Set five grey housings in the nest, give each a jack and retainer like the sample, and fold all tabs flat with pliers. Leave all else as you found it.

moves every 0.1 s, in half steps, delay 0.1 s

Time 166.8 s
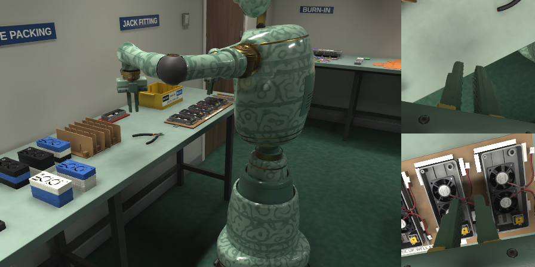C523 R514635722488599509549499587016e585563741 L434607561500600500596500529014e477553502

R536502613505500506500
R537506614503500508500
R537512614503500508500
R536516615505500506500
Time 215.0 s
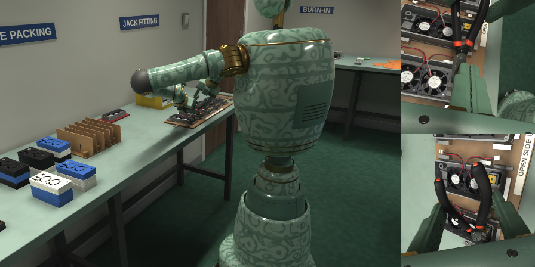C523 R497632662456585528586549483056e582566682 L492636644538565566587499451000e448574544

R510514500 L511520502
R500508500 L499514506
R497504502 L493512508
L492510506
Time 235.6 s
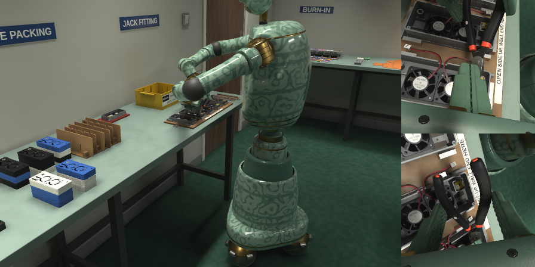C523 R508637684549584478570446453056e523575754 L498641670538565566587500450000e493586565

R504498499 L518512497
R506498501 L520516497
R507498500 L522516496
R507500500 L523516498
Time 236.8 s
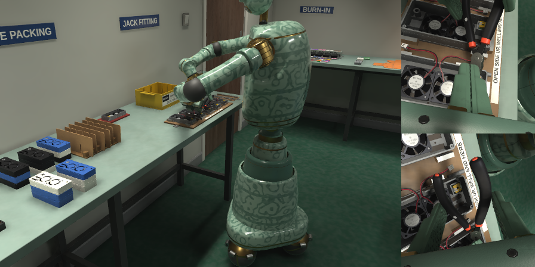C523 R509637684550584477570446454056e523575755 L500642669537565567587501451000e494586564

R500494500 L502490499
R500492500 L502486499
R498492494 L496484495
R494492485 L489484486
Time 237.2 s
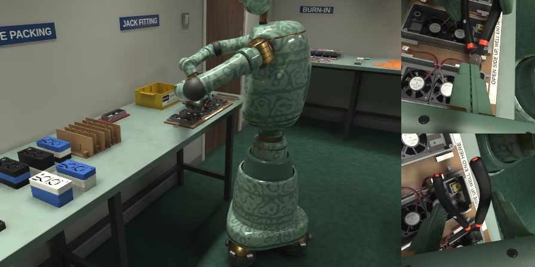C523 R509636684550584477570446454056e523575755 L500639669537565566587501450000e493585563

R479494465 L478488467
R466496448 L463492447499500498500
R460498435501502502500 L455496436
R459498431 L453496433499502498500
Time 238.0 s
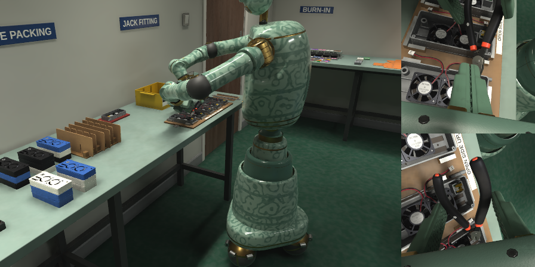C523 R497635665549584477570446453056e514574734 L486637650539565566587499450000e498580553

hold
hold
R499506498 L501510502
R496512498498500501500 L502520503499498498500
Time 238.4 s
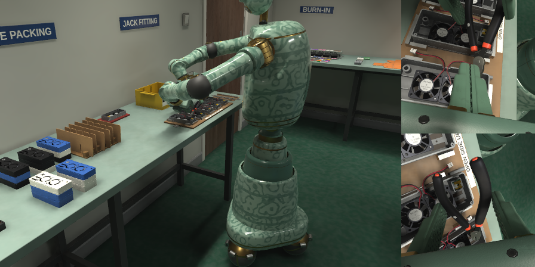C523 R496635664549584477570446453056e513574733 L485637650539565566587499450000e498580553

R498510497 L507520502
R503506498 L510514500
R506502498 L513510498
R504500499 L513510498
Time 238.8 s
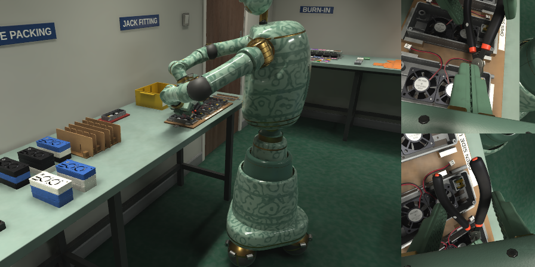C523 R496637664549584477570446453056e514575733 L487641650539565566587498451000e498582553

R503498500 L515510496
R504498502 L518514497
R506498501 L519516496
R507498500 L522516496
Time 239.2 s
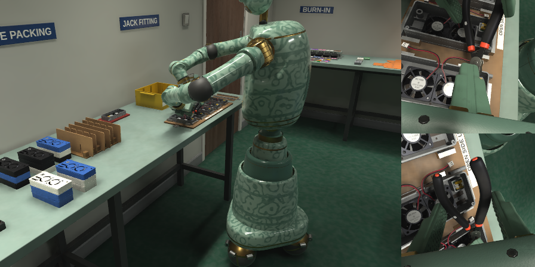C523 R497637664548584476570446453056e514576733 L488641650537564567587500451000e499582552

R507500500 L523516498
L517512502
L502502503
R499500498 L494494505
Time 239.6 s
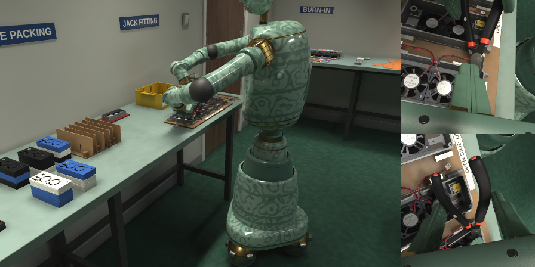C523 R498637664549584477570446454056e514576734 L489642649538565566587499451000e500583551

R497494500 L488484507
R497488500 L485474504
R500490500 L492476496
R506494498 L500480487
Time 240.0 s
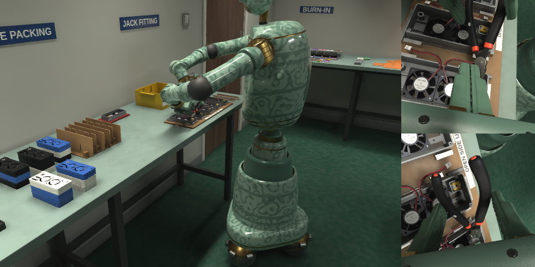C523 R497636664549584477570446453056e514575733 L487639650539565566587498451000e499582552

R512496493 L505480479
R517494492 L505478474
R515496494499500498500 L505480476
R509496496 L505484484
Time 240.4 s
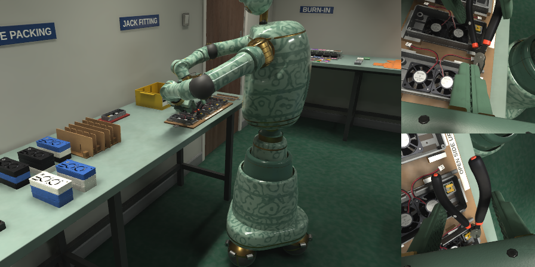C523 R500635662549584477570447453056e514575734 L487634645538565566587498451000e501579549

R506498498 L501490492
L500496497
hold
hold
R508490514500498503500 L510494517
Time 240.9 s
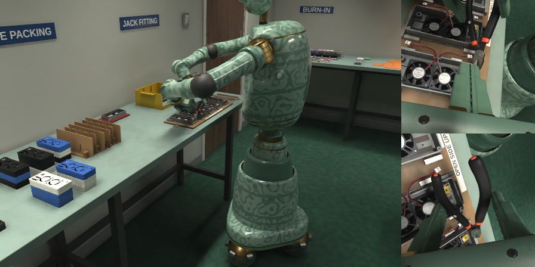C523 R501635662549584476570446453056e514576734 L488633643538565566587498451000e502577547

R515482534500494507500 L522486536500498500500
R528480564501492512500 L535476561500494500500e481492519
R540480590502488516500 L547470580500490500500e474496532
R549484606501486519500 L553472595501490502500e467504547
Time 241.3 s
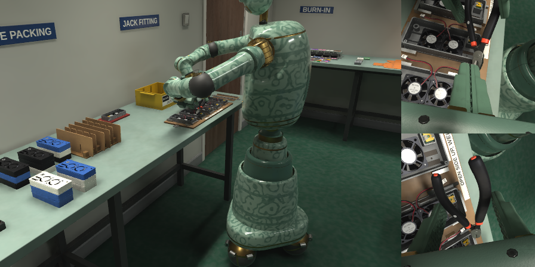C523 R504632669545586478574450456056e516573743 L492630650537565566588498452000e499577549

R551490612500484520500 L555476598501490502500
R549496610500484520500 L557482597502490499500
R548498611500486520500 L557486597502490499500
R549498610500486520500 L557488597500490500500
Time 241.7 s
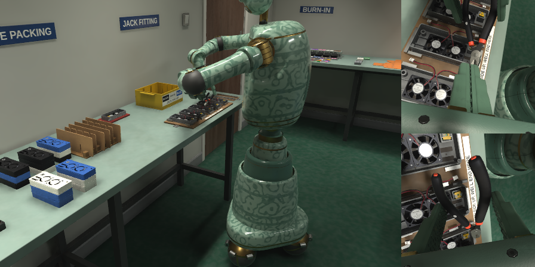C523 R514630692533593482586463464056e530568766 L504625671532565569591499459000e492578561

R549498610500486520500 L555486598500490500500
R551498612498486521500 L557488600500490500500
R549500610497488520500 L557492597500488500500
R549506610497488520500 L557498597502488499500
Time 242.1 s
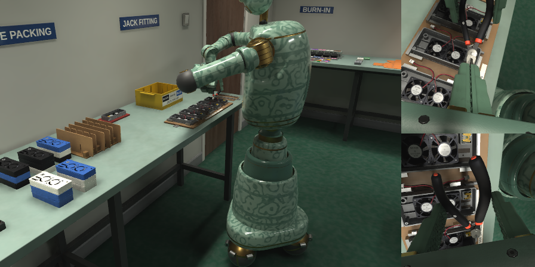C523 R524630716519597484594477473056e554563784 L516623692527565571594499465000e486582582

R546514605497488520500 L553506595502488499500
R543522595497490520500 L548516591500490500500
R537526580496492515500 L543524585498492501500e523528595
R523524551497494510500 L532534571
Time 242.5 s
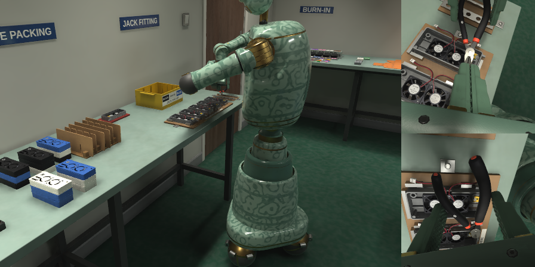C523 R534633739506598482598491482056e586561792 L528624712522565573596499472000e488590605

R509520523501498504500 L519538556500496500500
R502510506 L509536538
R501502502 L505526524
L503514510
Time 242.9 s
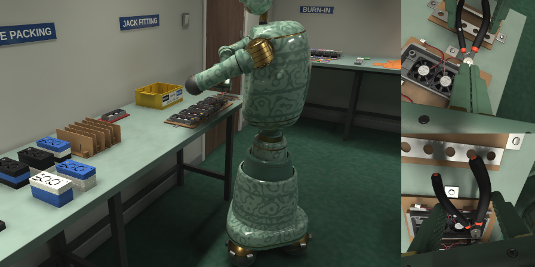C523 R537637746502598481599495485056e596561792 L533631725520565573597499475000e494595618

hold
hold
hold
hold
R500504500 L502512503
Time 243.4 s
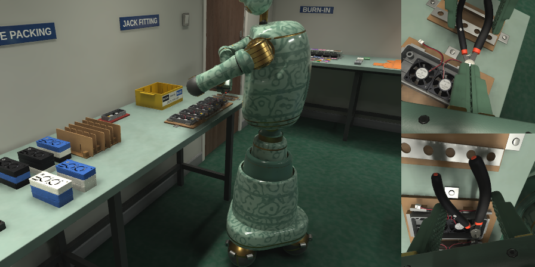C523 R537637746502598481599495484056e596561792 L534633727520565573597499475000e495596619

R500512500498498501500 L504524505501502502500
R501518502 L504532505
R504518502 L504536505
R503514500501500502500 L504532505500500503500
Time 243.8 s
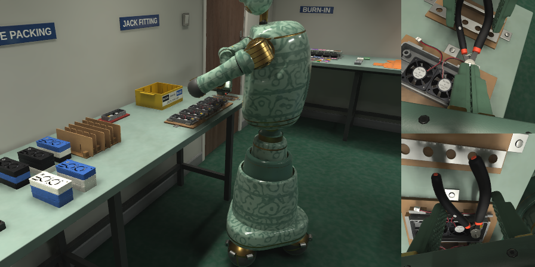C523 R537639746502598481599495485056e595561792 L534637728520565574597500474000e496599620

R500508500 L501524502
R500504500 L500522500500500500500
R501504502 L500530497
R500504503 L500528500
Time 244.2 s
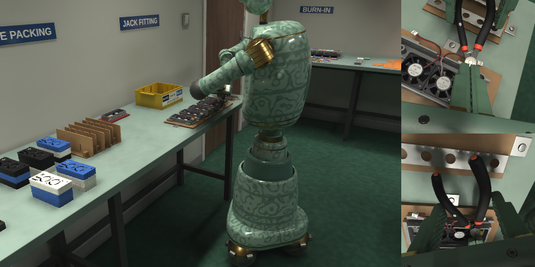C523 R538642746501598481599496485056e595562792 L534642728520564574596501474000e498602620

hold
R498498501 L500516500
R500494500 L500500500
R500490497 L501494502
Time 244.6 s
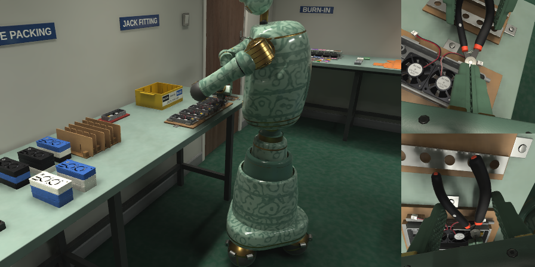C523 R538642747502598481599495485056e595562792 L534642728520563575596501473000e499602619

R503490498 L504490499
R511494494 L511492494
R515498494 L514496495
R512502496 L510506497
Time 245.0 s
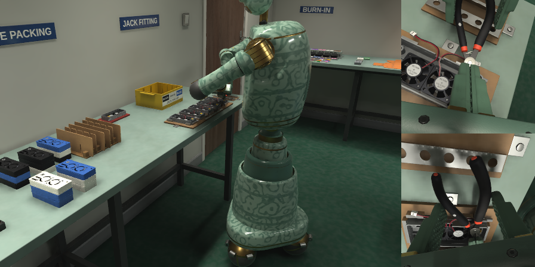C523 R539641746501598481599496486056e596561792 L535641728520565574597500474000e498601620

R504504499 L506514498
R501504502 L502522499
R501504502 L500530497
R501504502 L500528500
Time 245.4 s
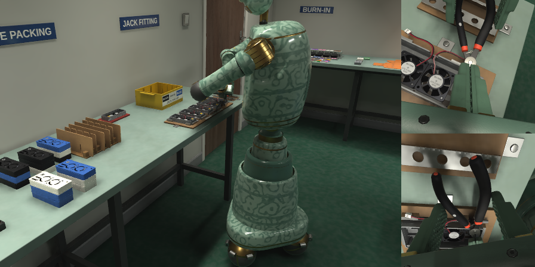C523 R540642746501598481599496485056e597561792 L537642727520564574596501474000e499603619

hold
R498498501 L500516500e498494507
R499494498 L500500500
R499486498 L500484500
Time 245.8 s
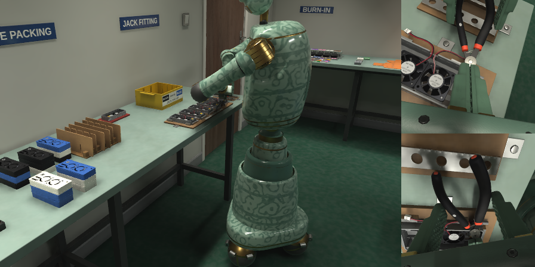C523 R540642746501598481599496485056e597561792 L537642727520563575596501474000e499603619

R498482497 L499474498
R492488486 L490478487
R481496474 L480490473
R465498456 L462496456
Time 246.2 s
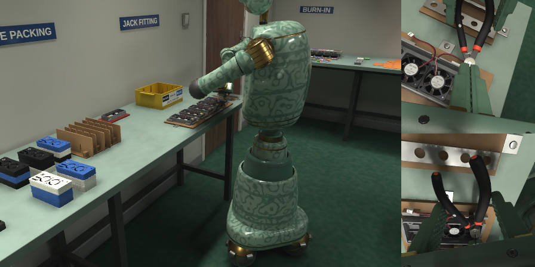C523 R539640745501598481599496485056e596561792 L536638726520565573597500474000e497600619

R452498441e410508500 L448496439
R447496435 L444496432
R448496437500500500500 L447496435
R461498447 L459498448
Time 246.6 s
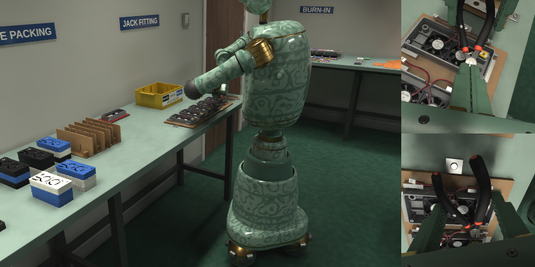C523 R530639733501598481599496485056e579563792 L526638714520565574597500474000e492597605

R473498467 L472498466
R488498484 L488498484
L496500495
hold
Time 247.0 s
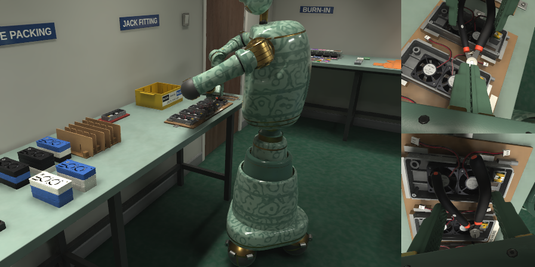C523 R523639725501598481599496485056e567565789 L519637706520565574597500474000e489594596

hold
R507500502 L510504503
R512504503500498500500 L518508507e503506510
R516506505 L519512509
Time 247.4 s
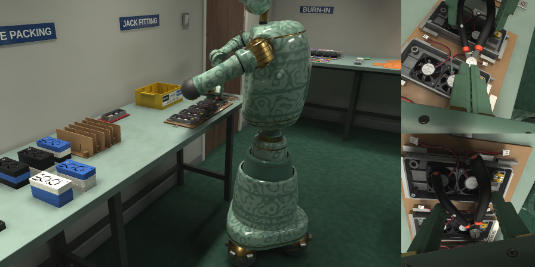C523 R524639725501598481599496486056e568565789 L520638707520565573596500474000e490594597

R515508504500498500500 L516514508
R508508501 L514518505
R503506500 L507522502
R501504502 L502524499
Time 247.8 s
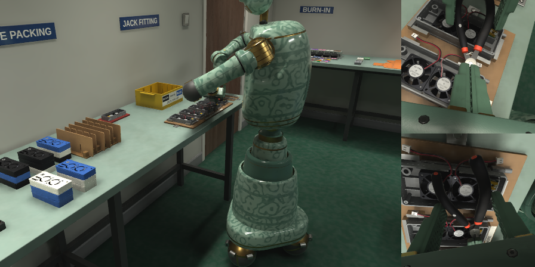C523 R526641726502598481599496487056e570566790 L523641708520565574596500474000e491597599

R500504503 L502528499
R500504503 L503528500
L503526500
L501514502
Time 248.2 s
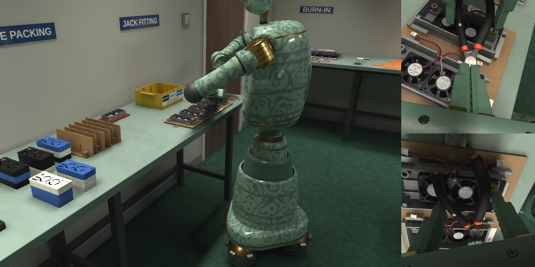C523 R526642726502598481599496487055e570566790 L523642708520563575596501474000e492598598

R500494500 L500500500
R502490499 L500492500
R503490498 L504488499
R511492494 L512490496
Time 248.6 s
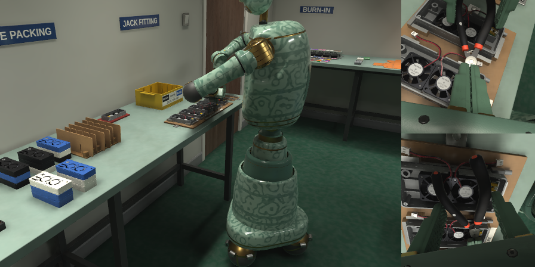C523 R526641726501598481599496487055e570566790 L523641708520565574597500474000e492598598

R515496494 L515498494
R511502494 L510506497
R503506498 L504514499
R501506502 L503520500
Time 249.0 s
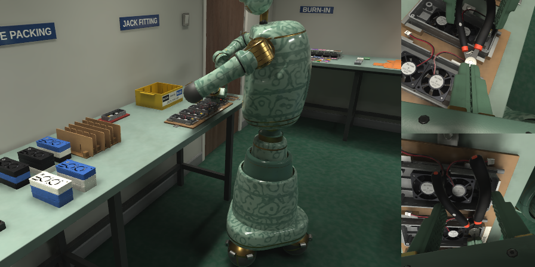C523 R529641725501598481599496487055e571566790 L525641708520565574597500474000e492598598

R501504502 L503528498
R500504503 L503528500
hold
R498498501 L502514499
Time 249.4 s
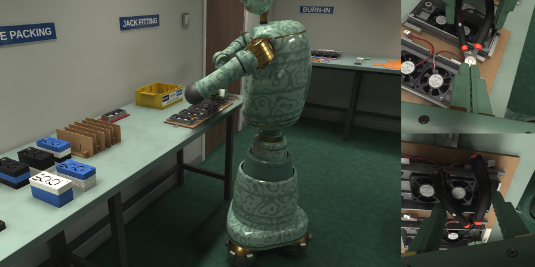C523 R529642725502598481599496487055e571566790 L525642707520563575596501474000e493600597

R499492498 L500498500e490488507
R499486498 L500484500e487480510
R499484496500500500500 L499472498
R493488488 L490478487
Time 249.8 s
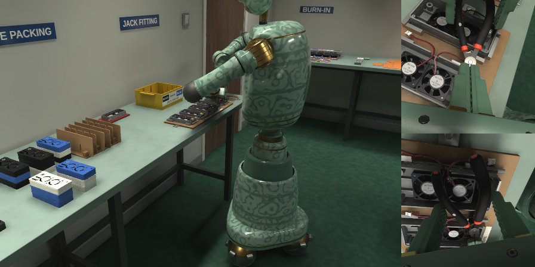C523 R528641725502598481599496487055e571566790 L525640707520565574597500474000e492598598

R479494475 L477490475
R459498458e433504480 L459496455
R447500442e415508469 L448496439
R442498436e410510460 L440496432
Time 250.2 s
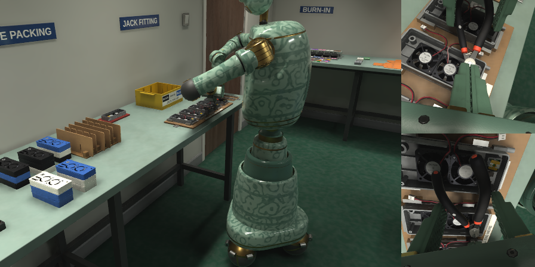C523 R522640719502598481599496487055e563566788 L519638700520565573597500474000e489594592

R446498438e421510457 L442496436
R457498452 L456498451
R471498467 L471498467
R486498485 L486498485
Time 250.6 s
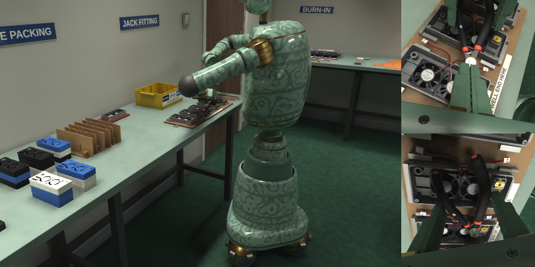C523 R511640707502598481599495487055e546568779 L508637688520565574597500474000e488586578

hold
hold
R502500499
R502500499 L502500499501500502500
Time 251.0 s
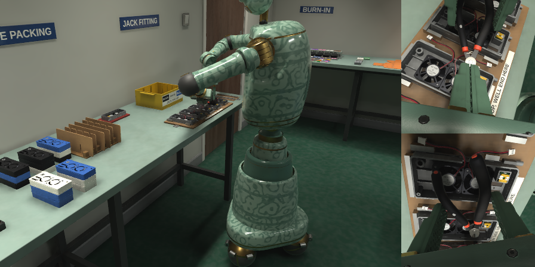C523 R510639706502598481599496487055e544569778 L507637687520565573597500474000e488584576

R510500500 L511504502
R518502501500498500500 L519510506
R523504501 L525514507
R521506502 L524516505
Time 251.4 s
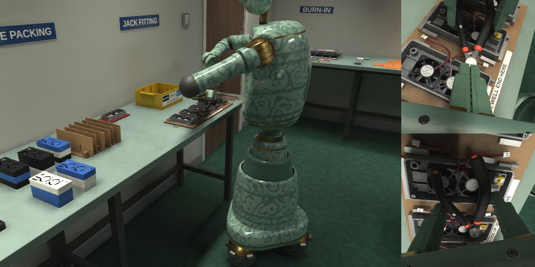C523 R513640706502598481599496488055e545569778 L509639688520565574597500474000e489586577

R513508500 L515518504
R504506499 L507520502
R500504500 L503524500
R500504503 L504528499
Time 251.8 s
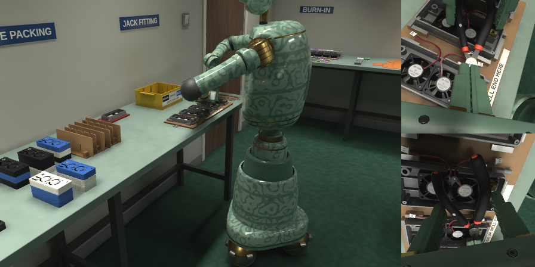C523 R515642706502598481599496488056e546570779 L512642688520564574597501474000e490590578

R498504504 L504528499
R498504504
R498498501 L502514499493500498500
R500494500 L502502499e490488510
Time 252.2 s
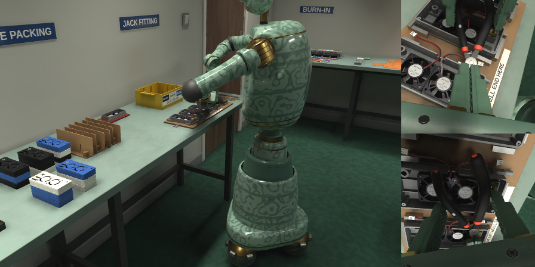C523 R515642706502598481599495488055e546570779 L512642688519562576597502474000e491591577

R502490499 L503494500
R503490498 L504490499
R511492494 L509492496
R515498494 L514498495
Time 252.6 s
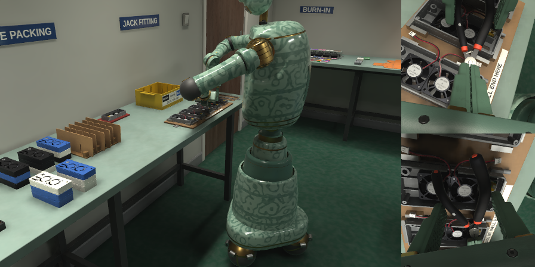C523 R515641706502598481599496488055e546570779 L512641688520565574596500474000e489589578

R511502494 L512508496
R504504499 L506514498
R500504500 L502520499
R501506502 L503528500
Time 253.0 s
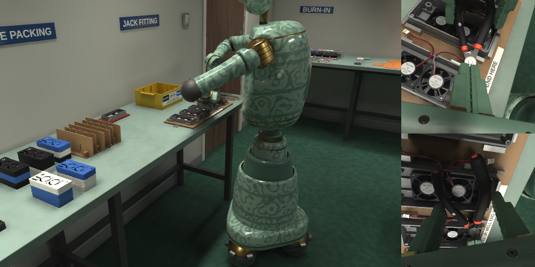C523 R517641705502598481599496488055e547570779 L514642687520564574596500474000e490590577

R500504503 L504526502
hold
R500498500 L503514500
R499494498 L500498500
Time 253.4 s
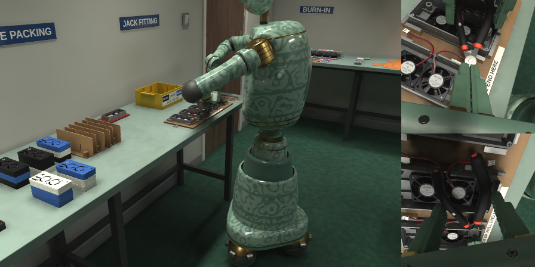C523 R517642705502598481599496488055e547571780 L514642687520563575596501474000e491591576

R500488497 L500486500
R499484496 L499474498
R492488486 L490478487
R479494475 L478490474
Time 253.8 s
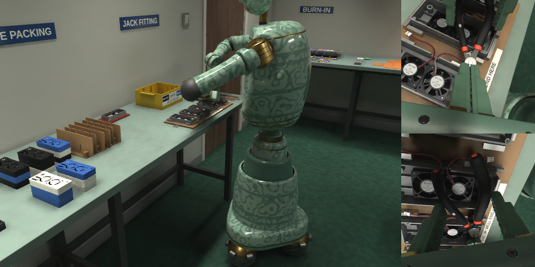C523 R517640704502598481599496488055e546570779 L514639687520565574597500474000e490590577

R462498459e451500464 L461498457e499460461
R447498442e437502449 L447496442
R441498434e436504440 L440494432
R445498436 L442496436
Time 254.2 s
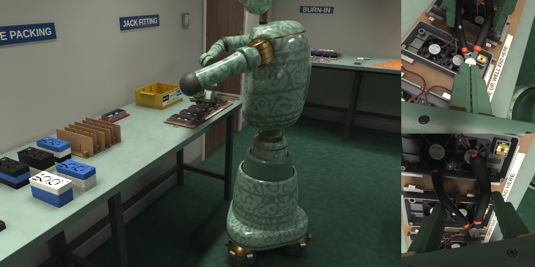C523 R508640694502598481599495488055e536570772 L504638677520565574597500474000e490582569

R456496451 L455496449
R472498469 L472498466
R486498485 L486498485
L498500497
